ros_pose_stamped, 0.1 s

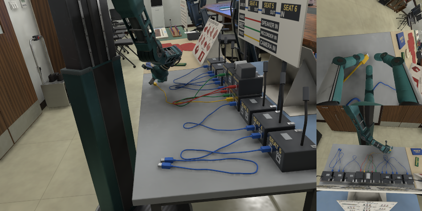R -123 450 38, -63 46 -62, 27 88 39, 30, tips 0 -23 153, 20 12 153, -20 12 152. Base. Camera 631 -683 508, -50 75 -43, 85 51 -10
pose: {position: {x: -0.1227, y: 0.4499, z: 0.0382}, orientation: {x: -0.051, y: -0.899, z: -0.238, w: 0.364}}
gripper: {position: 0.0298}
thumb: {thumb_x: 0.0000, thumb_y: -0.0233, thumb_z: 0.1527}
index: {index_x: 0.0200, index_y: 0.0116, index_z: 0.1528}
middle: {middle_x: -0.0200, middle_y: 0.0115, middle_z: 0.1524}
base: {forward: 0.0000, left: 0.0000, turn_left: 0.000}

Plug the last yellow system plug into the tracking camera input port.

pose: {position: {x: -0.1278, y: 0.4527, z: 0.0280}, orientation: {x: -0.051, y: -0.900, z: -0.237, w: 0.362}}
gripper: {position: 0.0299}
thumb: {thumb_x: 0.0000, thumb_y: -0.0234, thumb_z: 0.1527}
index: {index_x: 0.0200, index_y: 0.0118, index_z: 0.1528}
middle: {middle_x: -0.0205, middle_y: 0.0121, middle_z: 0.1524}
